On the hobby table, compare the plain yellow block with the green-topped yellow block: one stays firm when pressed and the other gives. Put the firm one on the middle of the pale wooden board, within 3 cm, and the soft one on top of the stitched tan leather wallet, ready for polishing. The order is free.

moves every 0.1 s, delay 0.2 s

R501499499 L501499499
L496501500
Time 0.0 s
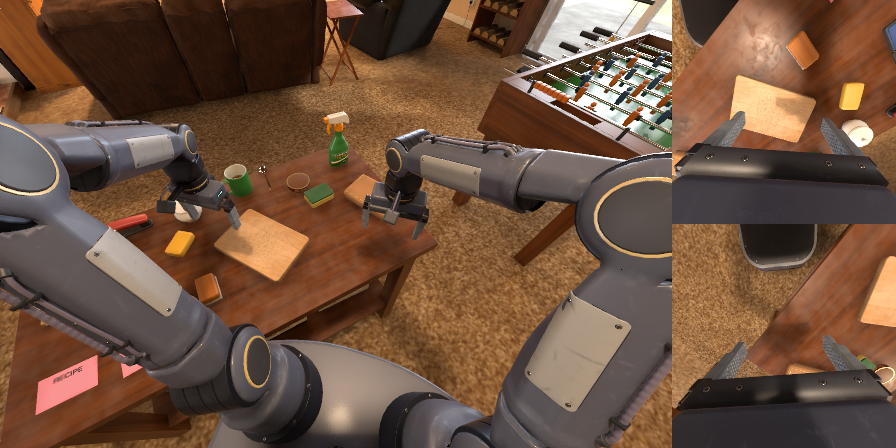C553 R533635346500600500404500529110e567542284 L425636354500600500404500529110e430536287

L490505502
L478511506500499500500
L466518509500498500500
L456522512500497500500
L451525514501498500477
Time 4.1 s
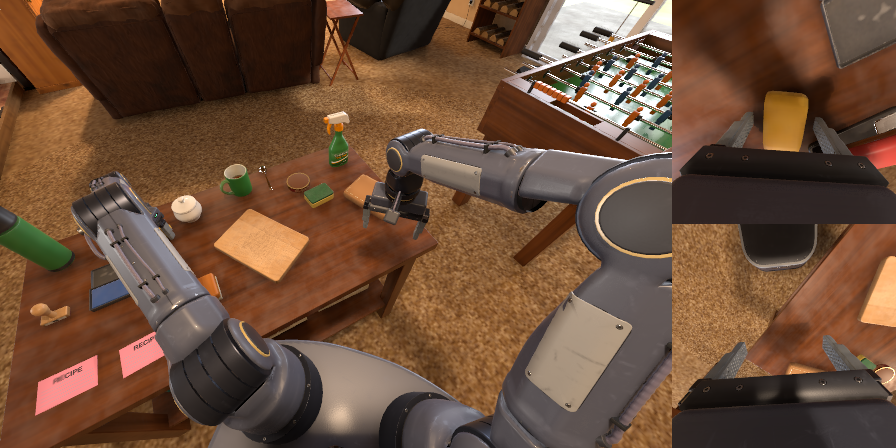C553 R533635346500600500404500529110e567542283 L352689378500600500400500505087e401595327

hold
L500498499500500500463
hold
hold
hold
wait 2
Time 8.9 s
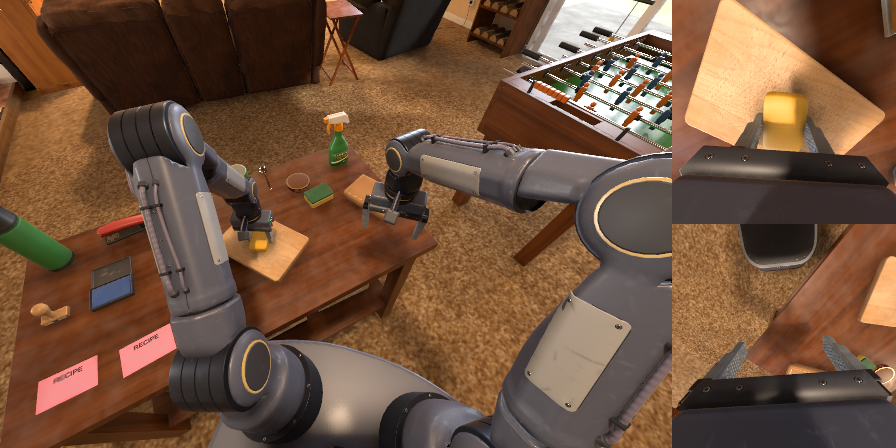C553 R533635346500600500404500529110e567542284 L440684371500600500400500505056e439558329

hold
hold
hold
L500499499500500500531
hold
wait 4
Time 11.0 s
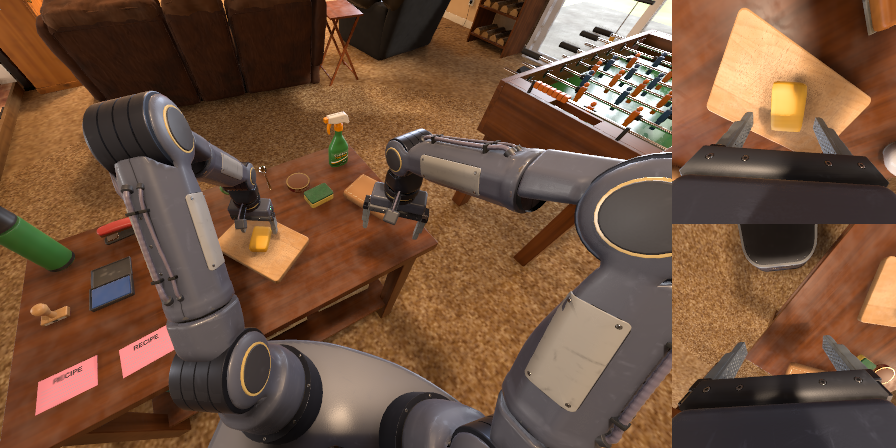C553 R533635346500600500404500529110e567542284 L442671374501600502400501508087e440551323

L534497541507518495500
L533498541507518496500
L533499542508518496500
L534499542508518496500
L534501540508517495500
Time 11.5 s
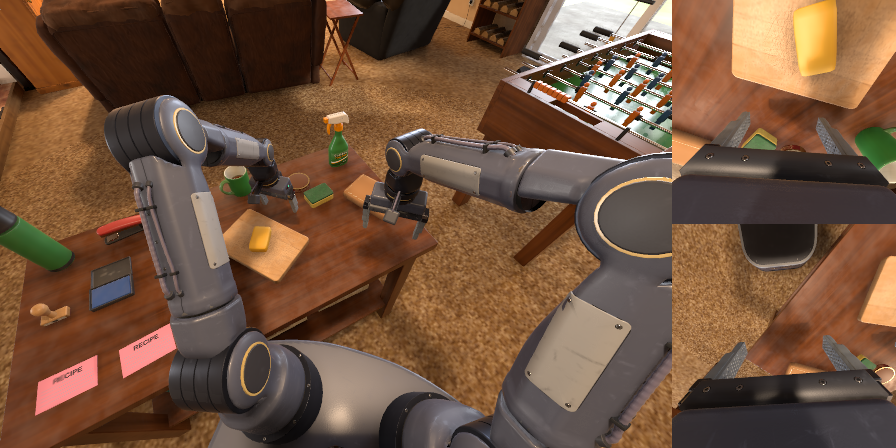C553 R533635346500600500404500529110e567542283 L458666393509599511407505537096e442557328

L533505538508517495500
L530512533508518496500
L526518527508518496500
L521521519508518496500
L514520511508517496500
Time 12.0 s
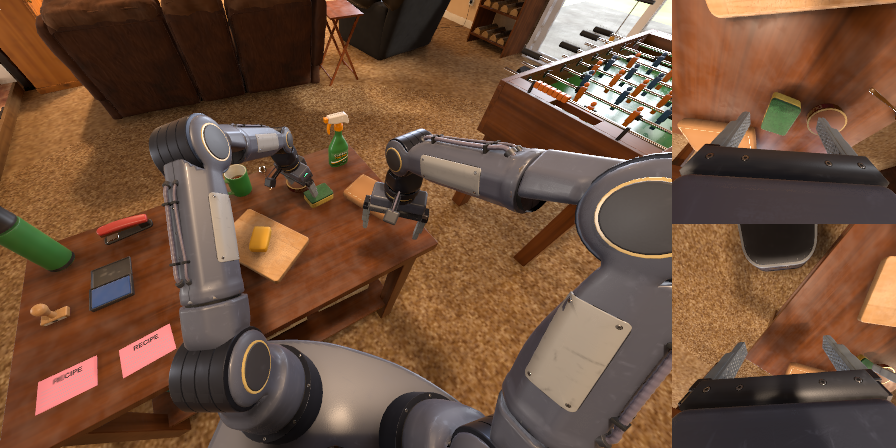C553 R533635346500600500404500529110e567542283 L475668414522596519424505565096e444570339

L510516505507514496500
L506510502505510497500
L503505500
L501501500501502500500
hold
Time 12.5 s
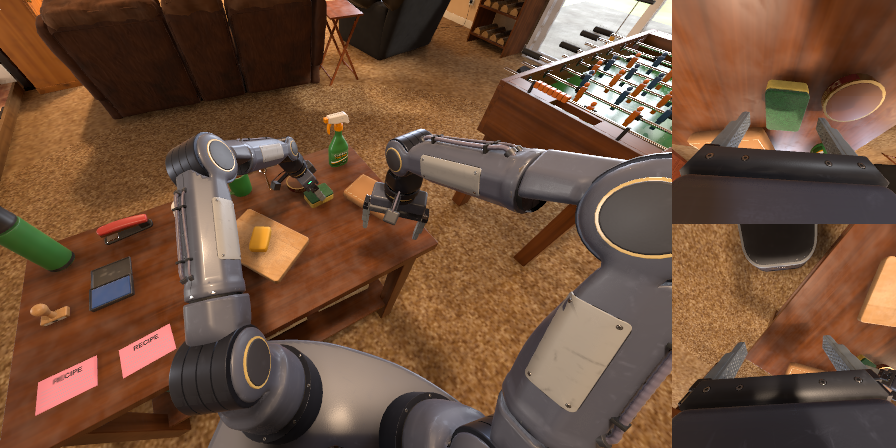C553 R533635345500600500404500529110e567542283 L482678420533592522444500583096e440582344

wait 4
L500499498
hold
hold
hold
L502506501
L504514503500499500500
L506521505
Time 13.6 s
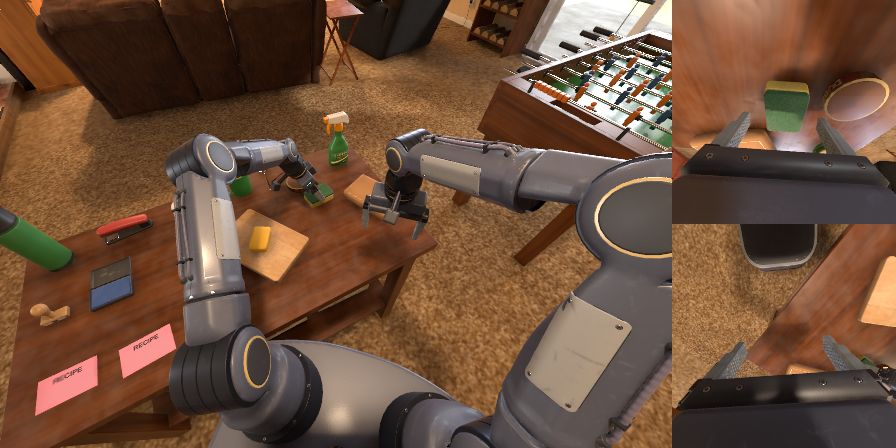C553 R533635346500600500404500529110e567542283 L482678420534591522446500584096e440583344

L507521505501498500500
L506517504
L505510502
L503504501500500500500
hold
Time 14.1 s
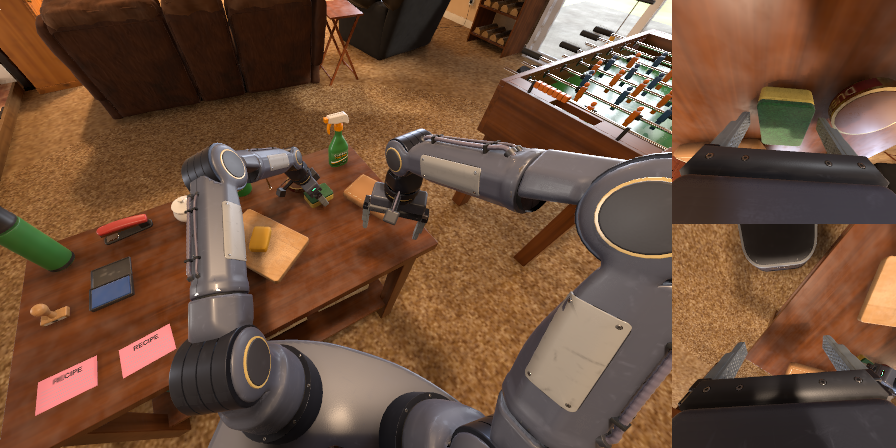C553 R533635346500600500404500529110e567542283 L485688423534591523444500583096e443590347

hold
hold
L500499499500500500460
L500499499500500500460
L500499499500500500460
L500499499500500500460
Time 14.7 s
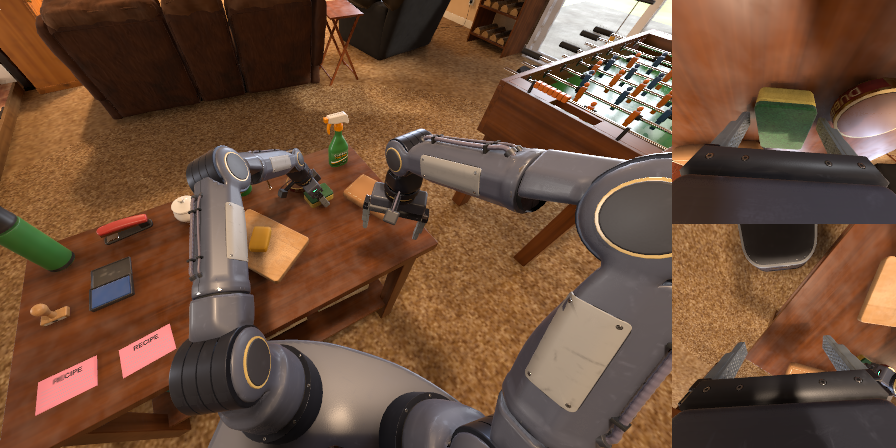C553 R533635346500600500404500529110e567542283 L485689423534591523444500583094e444592348

L500499499500500500473
hold
hold
hold
hold
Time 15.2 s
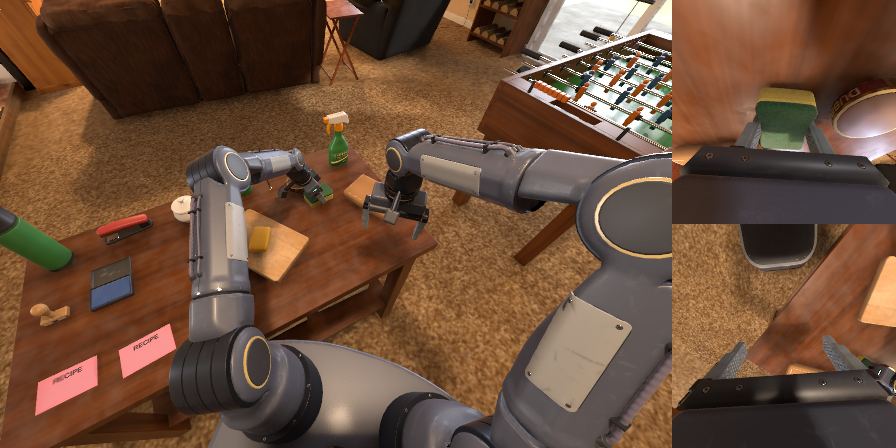C553 R533635346500600500404500529110e567542283 L485689423534591523444500583057e443592348

hold
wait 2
L501491498
L501481498
L505466499501499500500
L511457499500498500500
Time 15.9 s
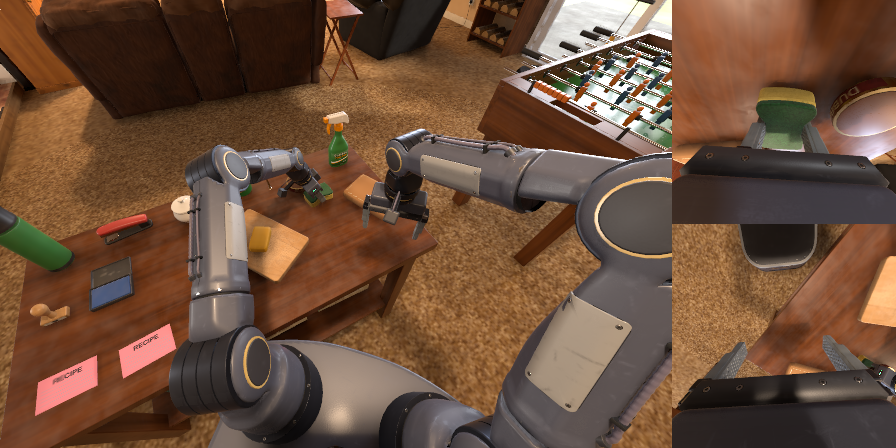C553 R533635345500600500404500529110e567542283 L485687423534591523444500583046e443591348

L526455499500496500500
L541464497500496500500
L554477497500496500500
L557490497500496500500
L560498497500496500500
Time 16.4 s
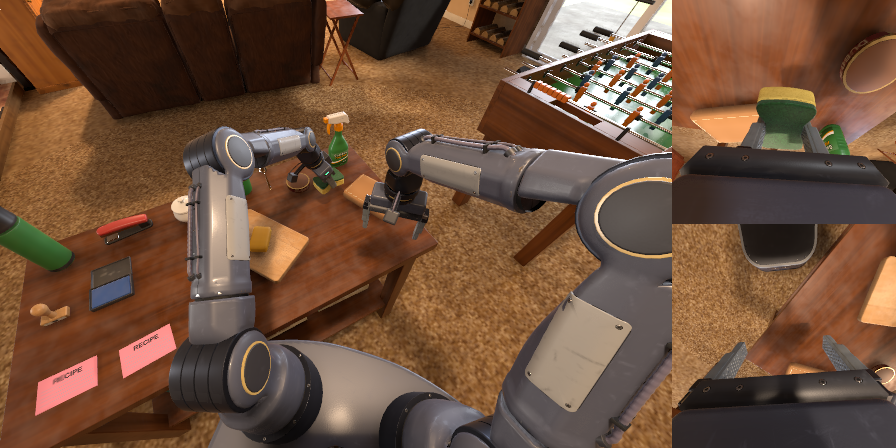C553 R533635346500600500404500529110e567542283 L497669423533591525440500580046e449579344

L559500497500496500500
L557504497500496500500
L553508497501496500500
L540516497501496500500
L527521498500496500500
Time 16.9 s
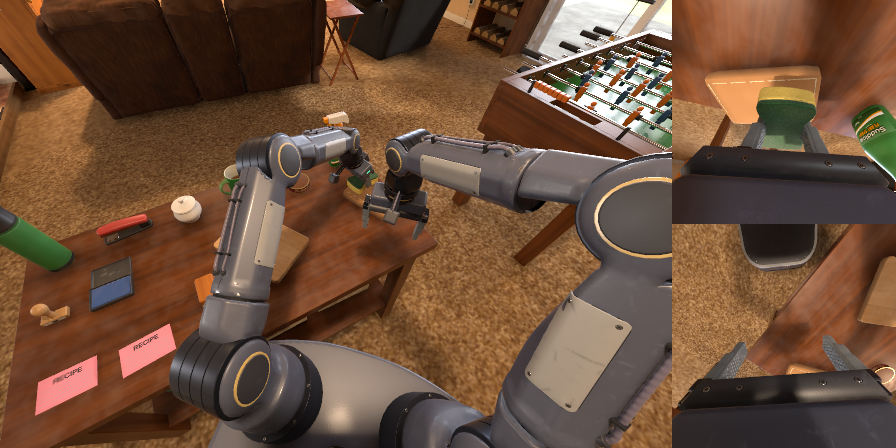C553 R533635346500600500404500529110e566542283 L527669422531591526434500575046e470581345

L511520499500497500500
L503514499
L499507499
L499502499
hold
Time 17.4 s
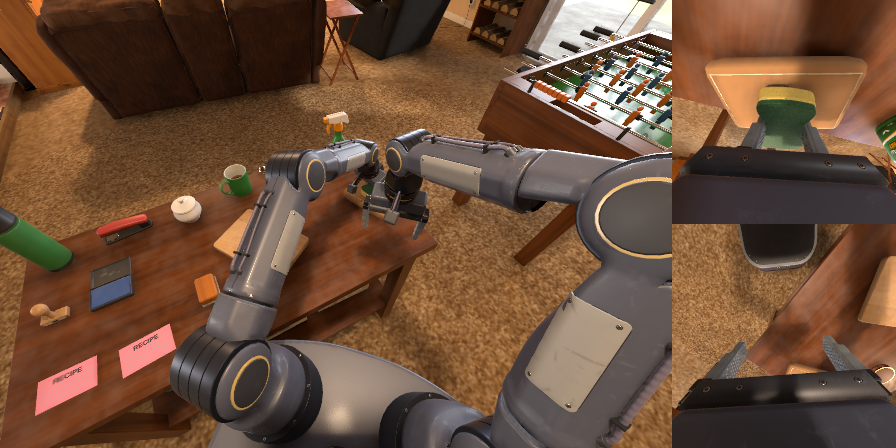C553 R533635345500600500404500529110e566542283 L536678421529591528431500572046e481589345

hold
L500500499
L500503499
L500505499
L499505499
L499504499
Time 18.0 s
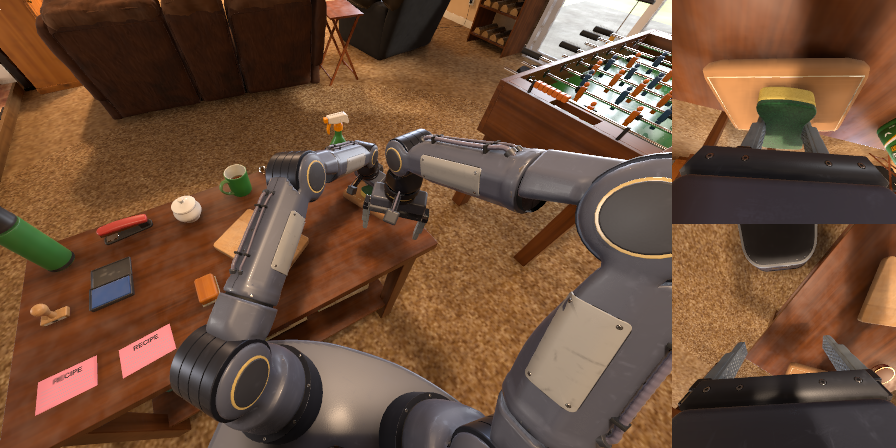C553 R533635345500600500404500529110e566542283 L537679421529591528431500572046e481590345

L500504499
L500506499
L500498499
hold
hold
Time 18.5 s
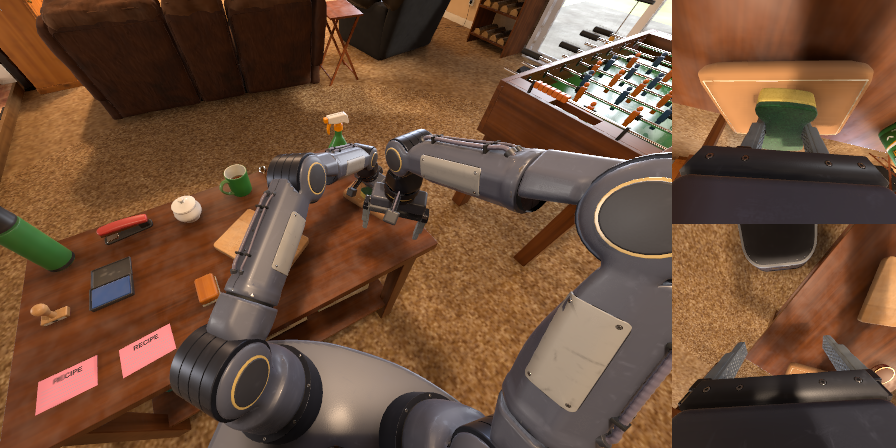C553 R533635346500600500404500529110e566542283 L537681422530591528431500572047e481592346

hold
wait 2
L499500499500500500540
L499500499500500500540
L500499499500500500540
L500499499500500500540
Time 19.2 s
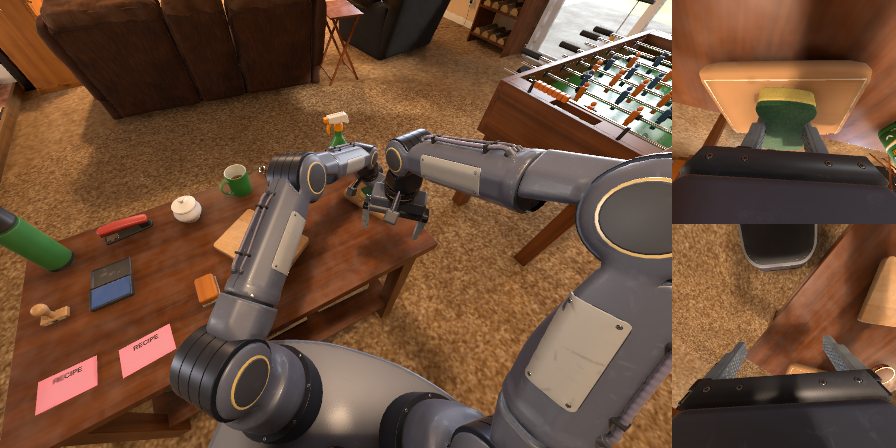C553 R533635346500600500404500529110e566542283 L536680421529591528431500572046e481591346

L500499499501500500540
L500499499501500500533
hold
hold
L499497498
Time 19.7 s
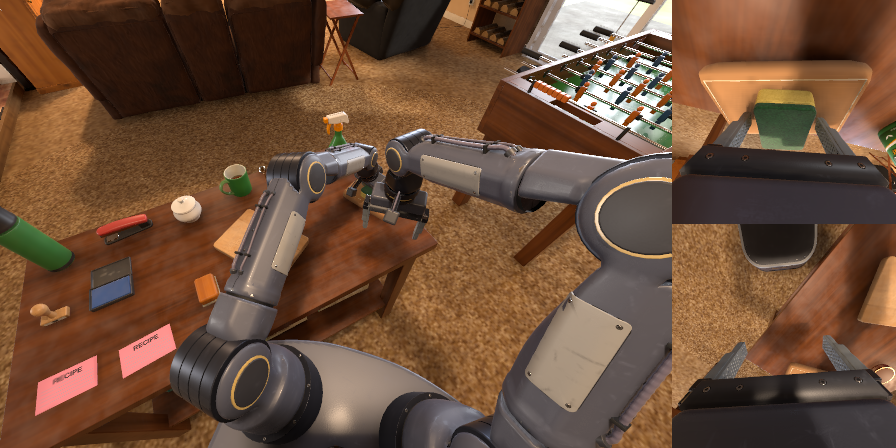C553 R533635345500600500404500529110e566542283 L537680421529591529431500572097e481591345

L497492496
L494483494500500500513
L491472490
L488462488
L487457486
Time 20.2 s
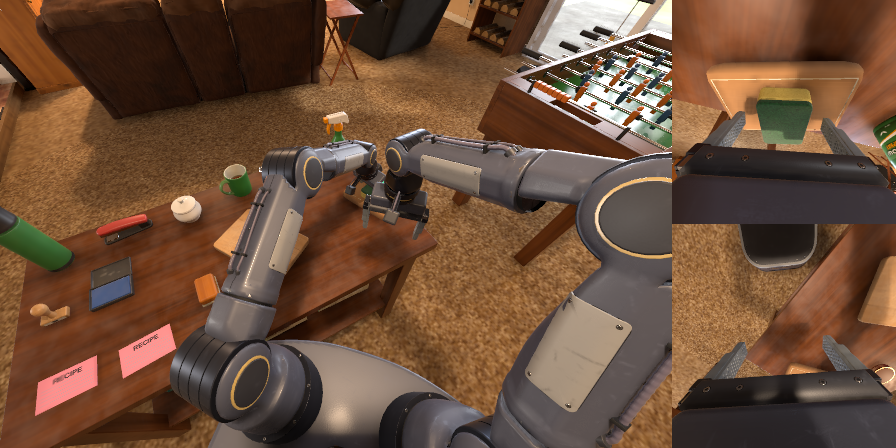C553 R533635345500600500404500529110e566542283 L535676420529591529431500572110e480587345

L487459486
L489465488
L492473490
L495483493
L497489496
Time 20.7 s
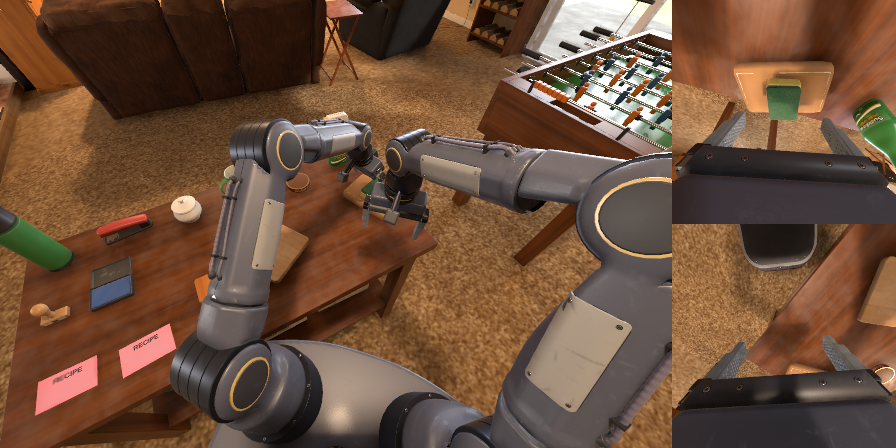C553 R533635346500600500404500529110e566542283 L529657414529591529431499572110e473570338

hold
L500498499
L500499499
hold
hold
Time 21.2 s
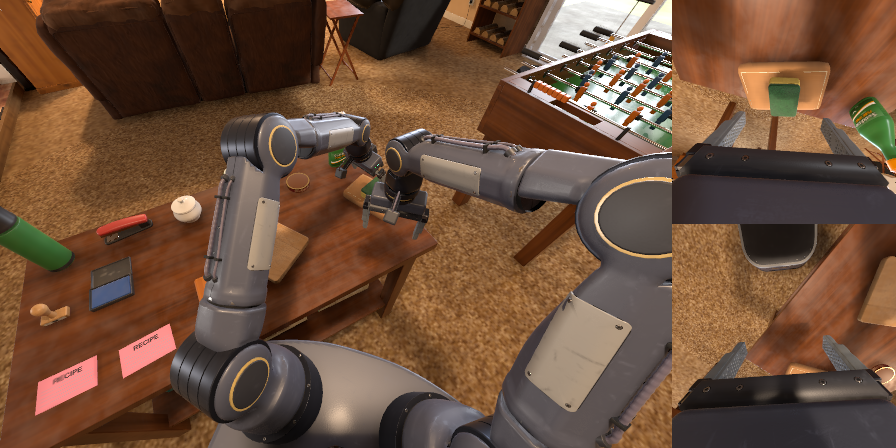C553 R533635346500600500404500529110e566542283 L528653413529591529431500572110e471566336

hold
hold
hold
hold
hold
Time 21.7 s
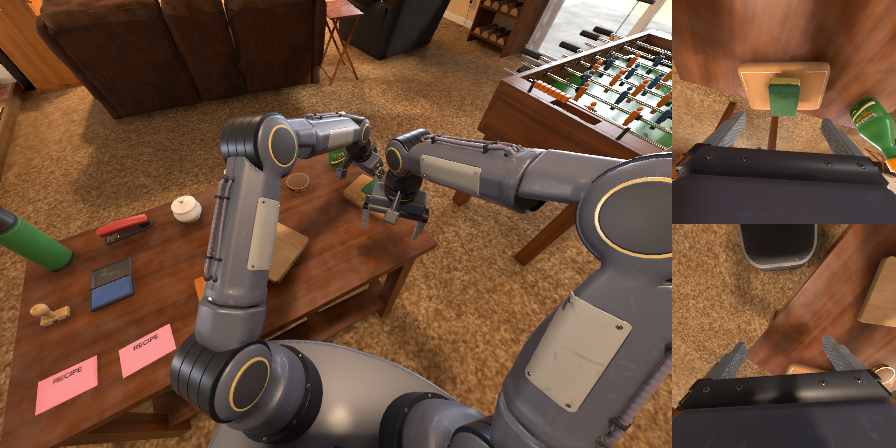C553 R533635346500600500404500529110e566542283 L528653413529591529431500572110e471566336

done
